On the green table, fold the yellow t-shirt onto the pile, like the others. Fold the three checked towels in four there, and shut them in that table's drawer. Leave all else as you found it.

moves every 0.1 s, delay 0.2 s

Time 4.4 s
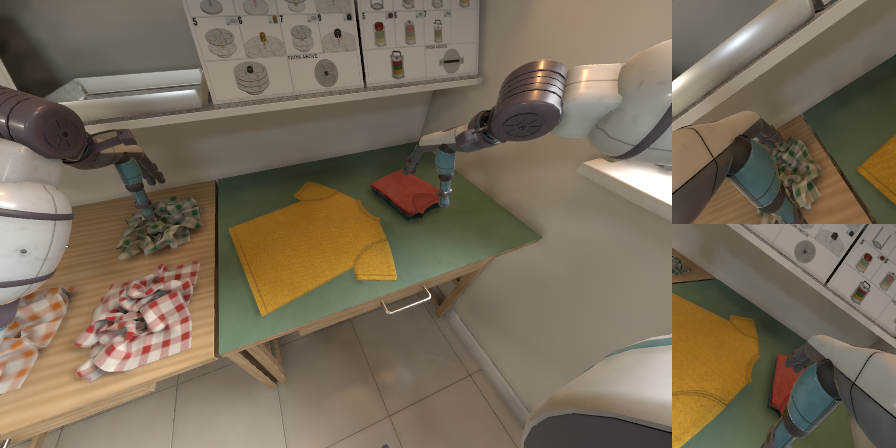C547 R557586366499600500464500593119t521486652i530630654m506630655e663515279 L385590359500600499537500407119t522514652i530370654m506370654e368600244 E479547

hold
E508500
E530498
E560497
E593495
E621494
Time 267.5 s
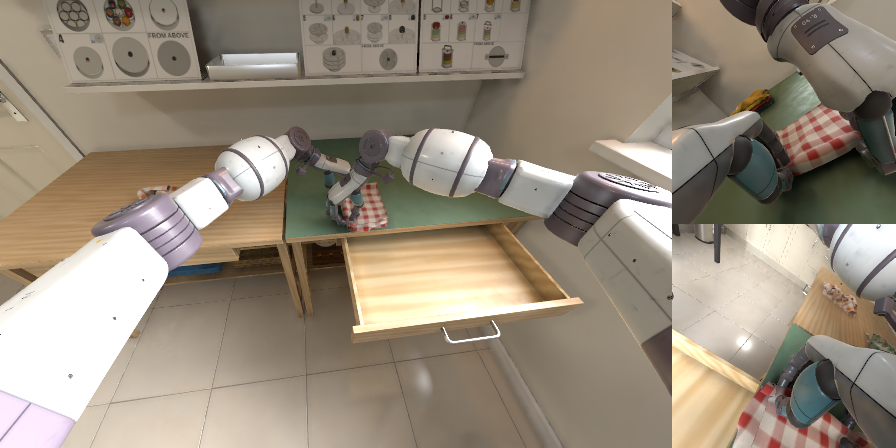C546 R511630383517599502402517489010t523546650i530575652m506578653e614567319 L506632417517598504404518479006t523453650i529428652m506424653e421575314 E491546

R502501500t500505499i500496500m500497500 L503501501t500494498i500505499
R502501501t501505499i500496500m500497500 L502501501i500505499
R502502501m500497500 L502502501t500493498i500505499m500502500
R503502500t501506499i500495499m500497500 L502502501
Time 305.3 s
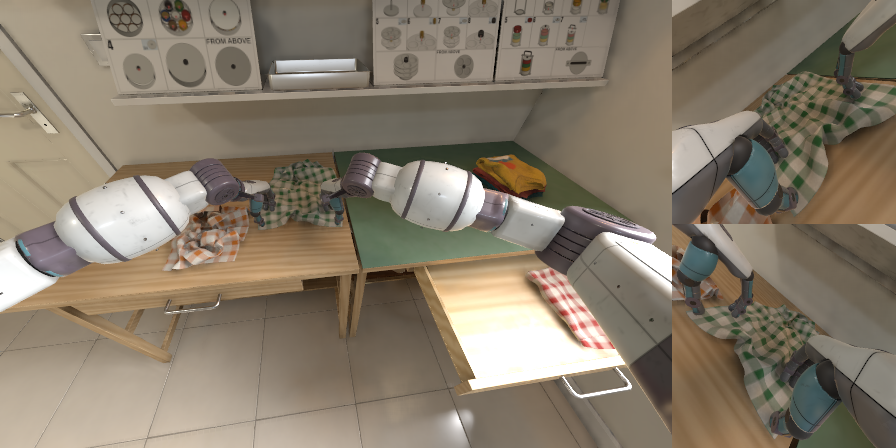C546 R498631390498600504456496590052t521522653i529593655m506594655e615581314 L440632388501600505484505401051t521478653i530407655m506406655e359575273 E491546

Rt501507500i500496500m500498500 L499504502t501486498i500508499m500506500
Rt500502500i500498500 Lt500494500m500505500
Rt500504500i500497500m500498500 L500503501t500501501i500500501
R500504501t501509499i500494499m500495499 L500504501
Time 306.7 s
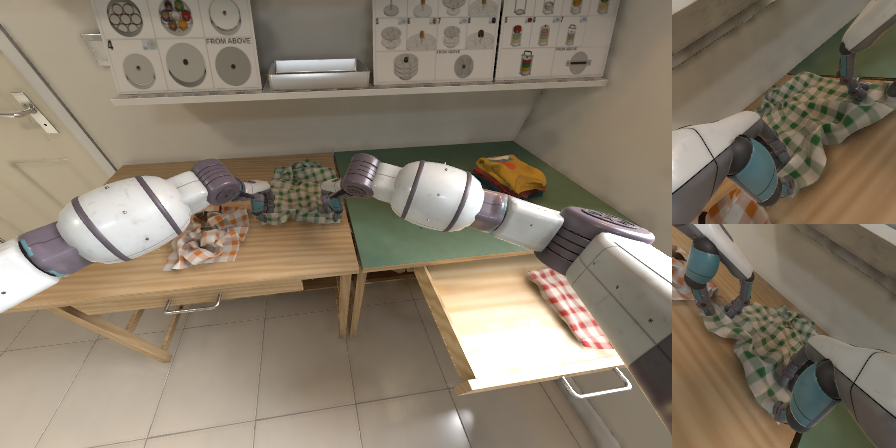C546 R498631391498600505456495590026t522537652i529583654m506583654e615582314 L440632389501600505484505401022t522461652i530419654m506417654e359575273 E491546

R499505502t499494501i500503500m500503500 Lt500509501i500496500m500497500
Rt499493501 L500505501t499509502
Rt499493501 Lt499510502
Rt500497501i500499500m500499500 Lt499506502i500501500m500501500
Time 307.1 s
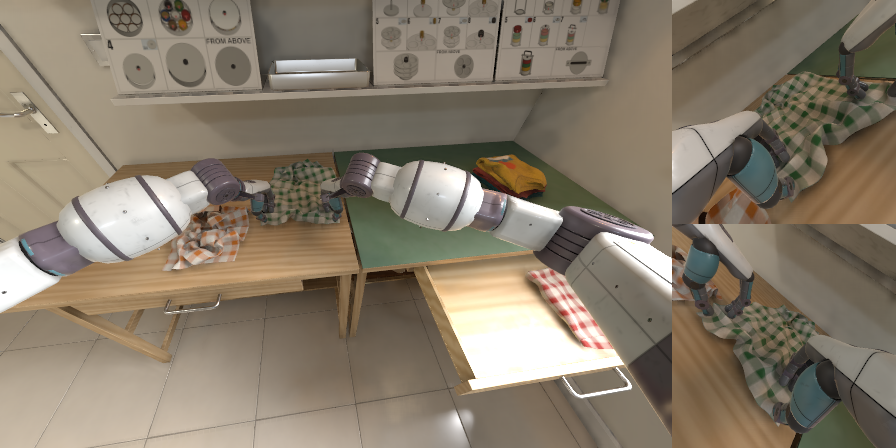C546 R497631391498600504456495590030t522535652i529585654m506585655e615582314 L440632389501600505484505401027t522463652i530416654m506415654e359575273 E491546

Rt500500501 L499506500t500501501i500501500
R500505501t500507499i500495499m500496499 L499506501t500496500i500503500m500503500
Rt501513497i500491498m500495498 Lt500501501i500501500
R499505502t501514497i500490498m500494498 L500506502t500501500i500499500m500501500
L500505502t500495499i500503499m500502499
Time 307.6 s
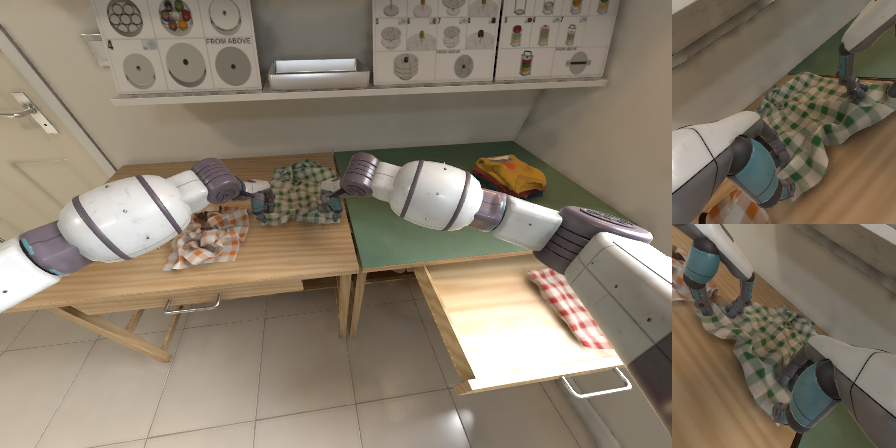C546 R497631391498600504456495590028t522535653i529584654m506584654e614582314 L440632389501600505484505401028t522464652i530416654m506416654e360575274 E491546

R499504502t500506499i500496499m500497500 Lt500501500i500502500m500501500
Rt500501500i500499500 Lt500497500m500501500
R500504500t499497502i500501501m500499501 Lt501493498i500504499m500503499
Rt499494502i500502501 Lt501487497i500508498m500505499
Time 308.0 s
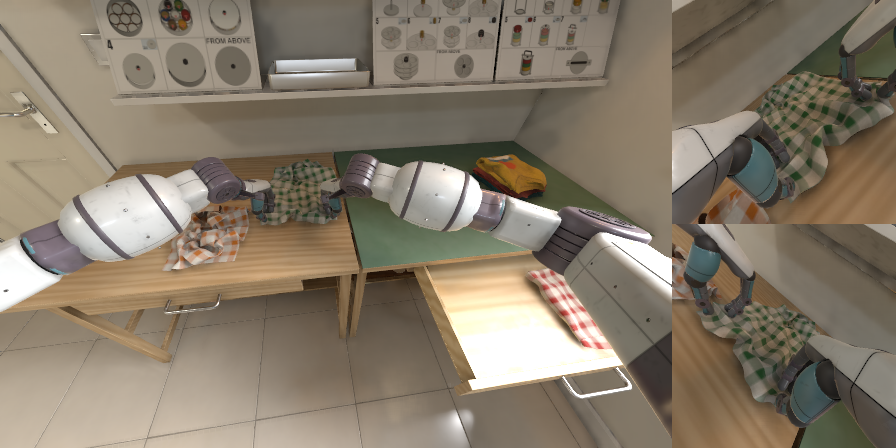C546 R497632392498600505456495590007t523549649i529574652m506578653e614582314 L440632389501600504484504401024t522463652i530418654m506418654e360575274 E491546

R500504501t499493503i500503502
R500505501t499492503 L500504501t500494499i500503500
Rt499492503 Lt500501501
L500504501t499505502i500498501
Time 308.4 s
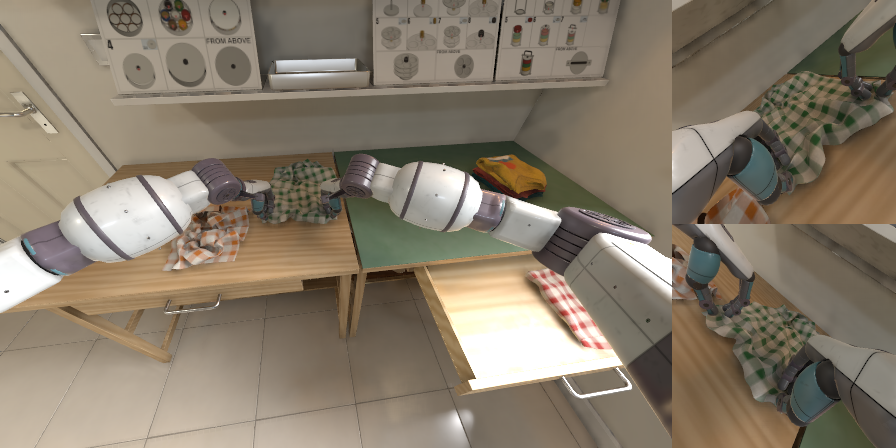C546 R497632392498600505456495590007t523549650i529576653m506577653e614582314 L440633389501600505484505401009t523453650i530425652m506422653e360575274 E491546

Rm500499501 Li500498501
L500505500t499507502i500498501m500500501
R500505500t499492502 Li500498501
Ri500501500m500501500 L500505500t499508503m500499501
Rt499492502i501500500m499500500 L500505501t499509503m500500501
R500506501t499492502 L500506501t499506502
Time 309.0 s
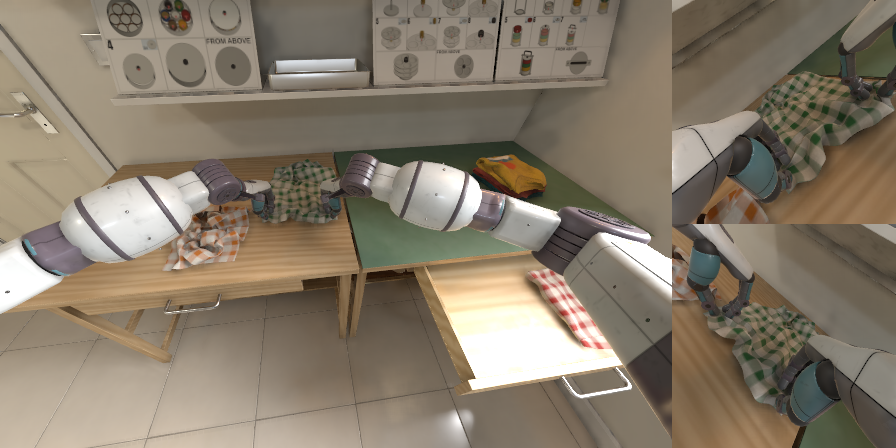C546 R497632392498600505456495590010t522547651i529577654m506577654e614582314 L440633390501600505484505401009t522452650i530423654m506423654e360575274 E491546

R500505502t499494502i500499500m500498500 L500506501t500499500i500505499m500503499
Rt499495502m500499500 L500506501t501493498i500509498m500505498
Rt500502500i500495499m501498499 Lt501491498i500509498m500505498
R500506501t501509497i500491497m500496498 L500505502i500506498
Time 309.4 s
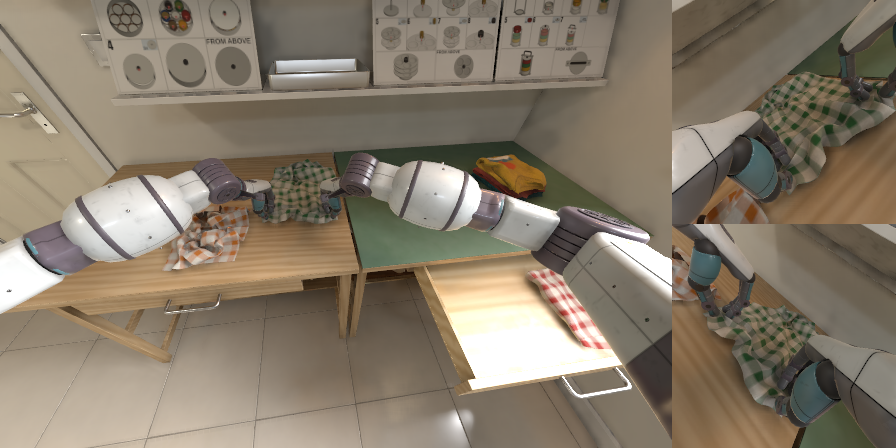C546 R497631392498600505456495590011t522545651i530577654m506576654e614582314 L440633390501600505484505401008t522453651i530425654m506424654e360576274 E491546

R499506502t501511497i500490497m500495498 Li500505498m500503499
R499505502 L500505502t500495498m500503499
R499504502i500496499 L500505502t500495498m500503499
Ri500495499m500497500 Lt500494498
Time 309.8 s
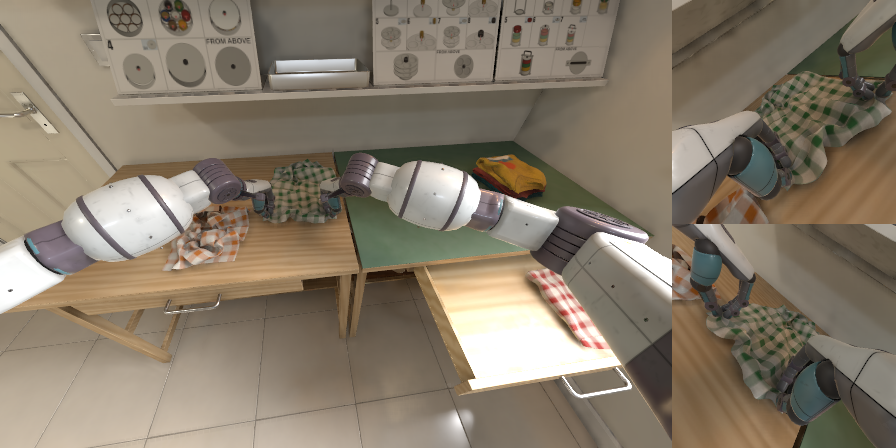C546 R497632392498600505456495590002t522550650i530571653m506573653e613582315 L440633391501600505484505401000t523448650i530429653m506427653e360576274 E491546

R500504502t500507498 L500505502
Ri500494498m500497500
R500505501i499493498 Li499506499m500502500
Rt500508498m500497500
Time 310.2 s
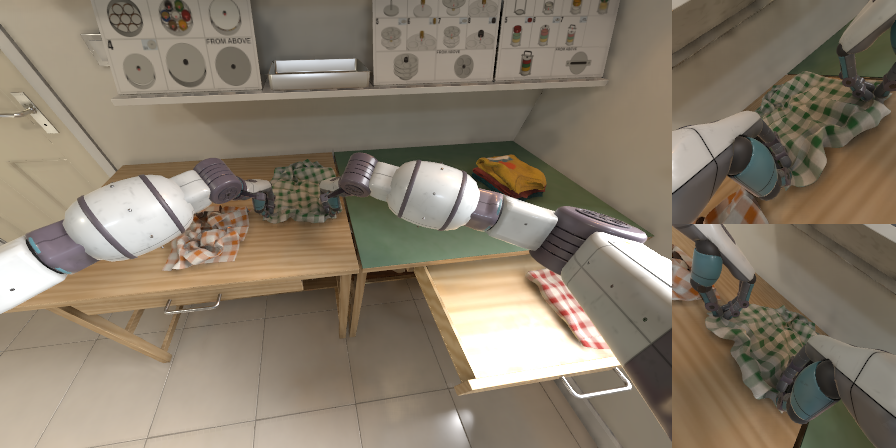C546 R497632393498600505456495589000t523551651i530571653m506571653e613582315 L440633391501600505484505401000t523448650i530429653m506429653e361576275 E491546

hold
Rm501497499 Lt500493498i500506498m500502499
Rt500509497i500492497m501496499 Li500507498
Lm500502499
hold
Lt500492498m500502500
hold
Lm500503499
R500502501 L500502500t500491497i500508497
R500497501 L500498500m501504499
R500492500500500501500 L500492500501500500500i500509497
R500487500t500509497 L500487499
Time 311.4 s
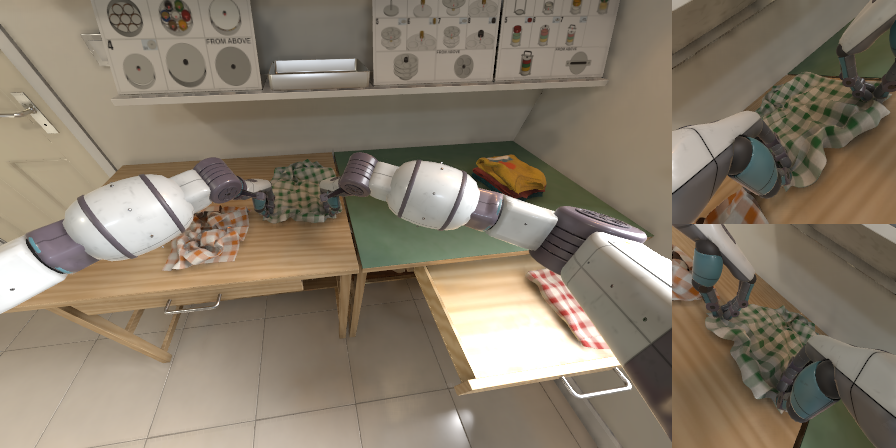C546 R497631393498600505456495589000t523551651i529571654m506571654e613582315 L440632391501600505484505401000t522448651i529429654m505430653e361576275 E491546

R500484500501500501500i500492497 L501484498501500500500t501491497m500503499
R500484500 L501484499501500500500
R500486500 L500485499501500500500
R499486501501499500500 L500486499t501490497
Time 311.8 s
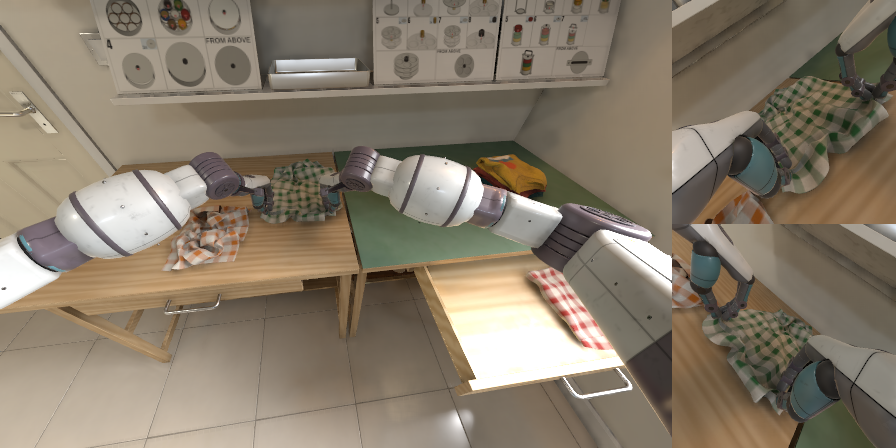C546 R496627393497600505456494589000t523551651i529570654m506569653e614580314 L440629390501600506484506401000t522448651i530430654m506431653e360574274 E491546

R499487501501499501500 L500488499501500500500
R500490500 L500490499i500508497
R501495500 L500495500m500503499
R500498500 Li500506498m500503499
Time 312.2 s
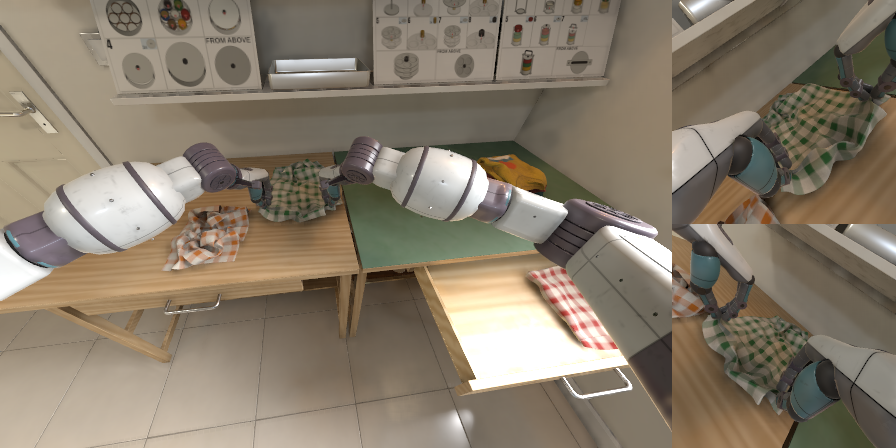C546 R496620393496600507455492589000t523551651i529570654m506569653e614578315 L441621390501600508484508402000t521448651i530431653m506431653e359572273 E491546

hold
L500500500
Lt501492497m500503499
hold
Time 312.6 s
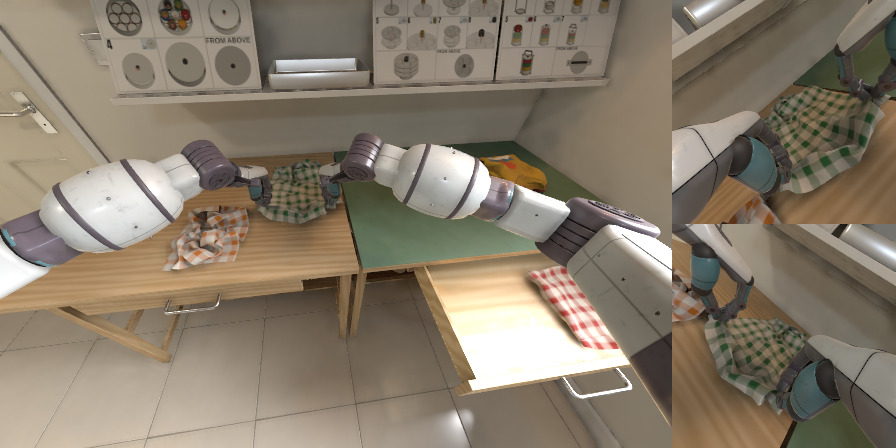C546 R496619393496600507455492589000t523551651i529570654m506569653e615578315 L441620390501600508484508402000t521446651i530433653m506432653e359572273 E491546

hold
L500500499
Li499507498
L500500500
hold
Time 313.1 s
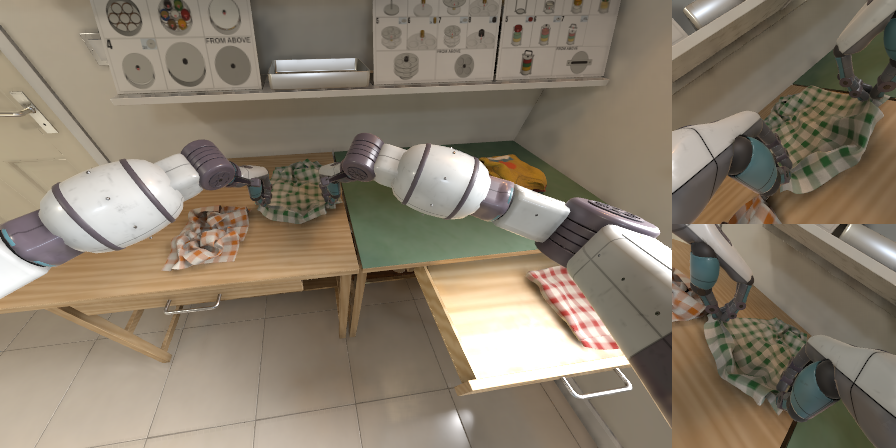C546 R496619393496600507455492589000t523551651i529570654m506569653e615578315 L441620390501600508484508402000t521446651i530433653m506433653e359572273 E491546

Lt502491497
R501497501501500500500 L500496499m500503499
R501491501e503494501 L500490498501500500500e496494498
R502485501502500501500e504492501 L500485497503500500500e495492497
R502484501503500501500e504493500 L501484496503500499500m501504498
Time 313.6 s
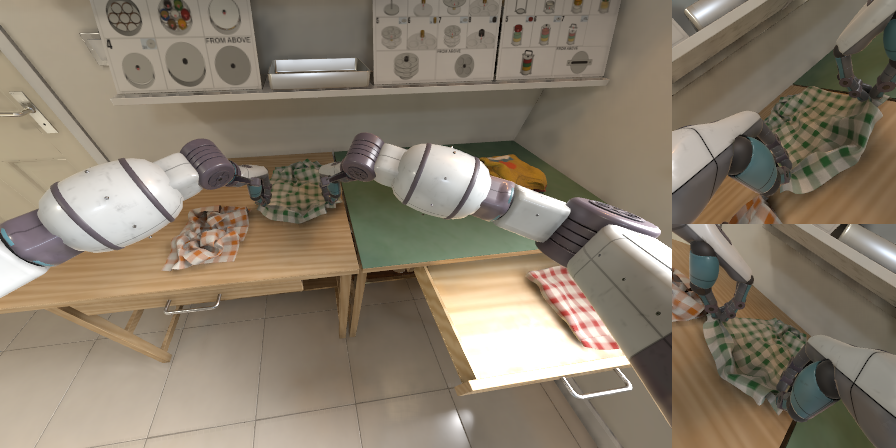C546 R497618393496600508455491589000t523551651i529570654m506569653e615578315 L441619389501600508484508402000t521446651i530433653m506433653e359571273 E491546

R502484502503500501500 L501484496502500499500i500507497
R502484502502500501500 L500484497502501500500
R502483501502501501500 L500484497503501500500
R502483501503501501500 L500483497503500499500
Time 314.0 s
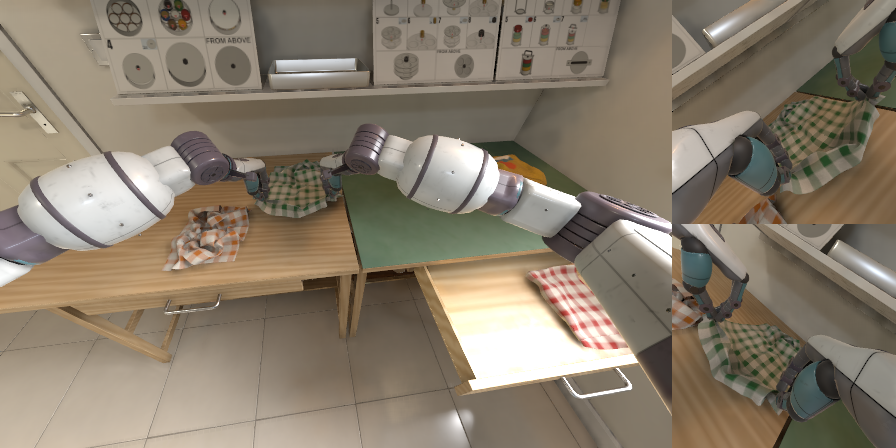C546 R497611394494599512455487588000t523551651i529571654m506569653e616575315 L441612388502599512484513402000t521446651i530434653m506433653e357569272 E491546

R502482500503500502500 L500482496503500499500
R502481500503499502500 L501481496503500499500
R503481500503500501500i500491497 L501481496503500499500
R503481500503500501500e507491499 L501480496503500500500
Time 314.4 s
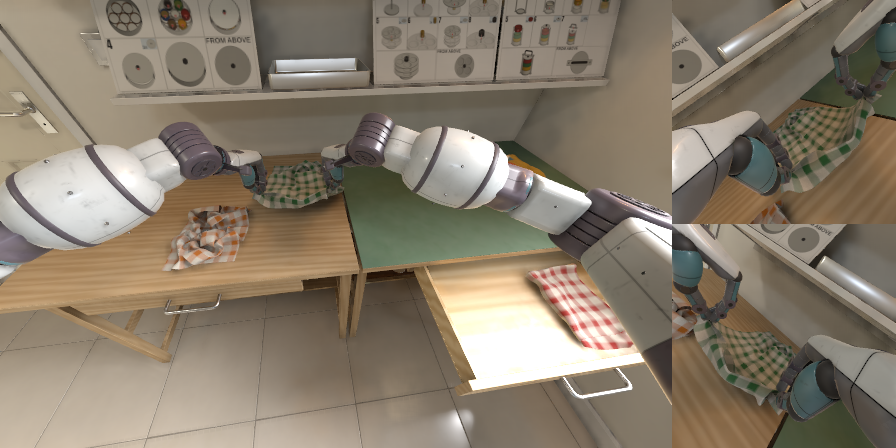C546 R498603394492598516456482588000t523551651i529571654m506569653e618573315 L441604387503598517484517403000t521446651i530434653m506433654e355567270 E491546

R503479500504500502500 L500479496504500500500e495491496
R504477499504500502500t500510496m500497499 L501478496505500499500e494491495
R504477498504500502500 L501477496505500499500
R504477497504500502500 L502476496504500499500
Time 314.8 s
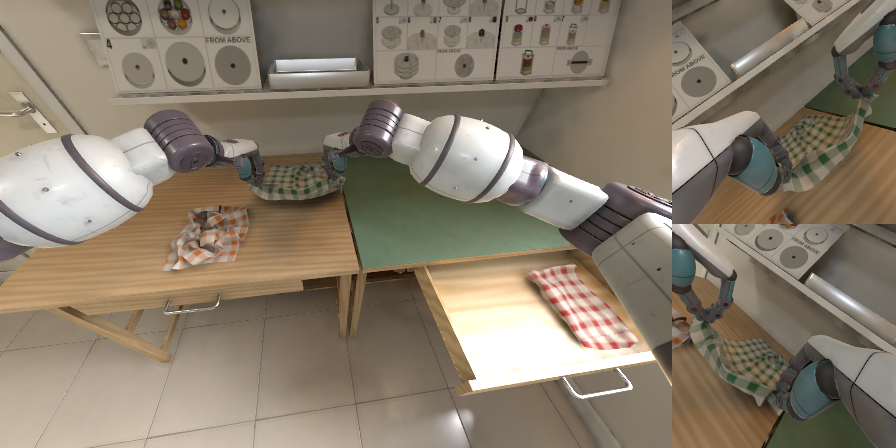C546 R499594395490597521456477587000t523551651i530570654m506569653e621570314 L441595385503597523484523404000t521446651i530434653m506433654e353564268 E491546

R504475497505500503500t500510497 L502475496505500499500
R505475496505500503500 L503476496506500499500
R505475495505500503500 L504475495506500499500
R505474495505500502500e509490496 L504474495505500499500
